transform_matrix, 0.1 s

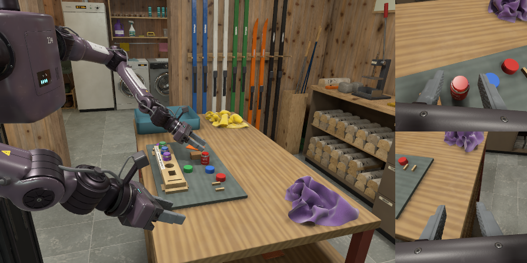R 484 -292 1033, 71 42 -57, 50 -86 -1, 45. L 591 238 957, 82 -15 -56, -19 -98 0, 51. Base. Camera 505 -786 1414, 6 93 -36, 100 -6 1
right matrix: 0.497 0.504 0.706 0.484 0.285 -0.864 0.416 -0.292 0.820 -0.005 -0.573 1.033; gripper: 0.045
left matrix: 0.548 -0.186 0.815 0.591 -0.107 -0.982 -0.153 0.238 0.829 -0.003 -0.559 0.957; gripper: 0.051
base: 0.000 0.000 0.000

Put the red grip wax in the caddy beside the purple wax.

right matrix: 0.497 0.504 0.707 0.485 0.286 -0.864 0.416 -0.292 0.820 -0.005 -0.573 1.034
left matrix: 0.548 -0.186 0.815 0.592 -0.107 -0.982 -0.153 0.237 0.830 -0.003 -0.558 0.952
